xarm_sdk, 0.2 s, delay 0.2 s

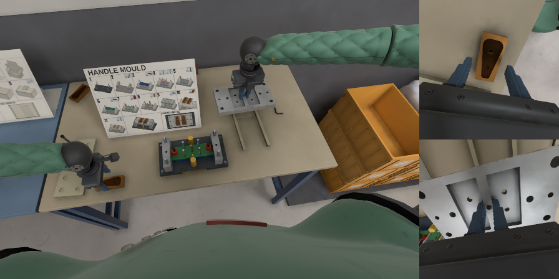R 675 -236 1019, 0 0 -100, 3 -100 0, 15. L 444 337 903, 0 0 -100, -100 -2 0, 62. Base. Head -9 60. Camera 131 -10 1655, 49 -8 -87, -15 -99 0
right.set_servo_cartesian([675.5, -236.3, 1018.7, 179.8, -0.2, 1.7])
right.set_gripper_position(113)
left.set_servo_cartesian([444.0, 336.7, 902.8, -179.8, 0.1, -88.8])
left.set_gripper_position(479)
base.move(0.0, 0.0, 0.0)
head.move(-8.8, 59.6)

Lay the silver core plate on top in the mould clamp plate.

right.set_servo_cartesian([585.5, -180.7, 1019.0, 180.1, -0.3, 1.0])
right.set_gripper_position(0)
left.set_servo_cartesian([443.5, 336.6, 902.8, -179.8, 0.1, -88.8])
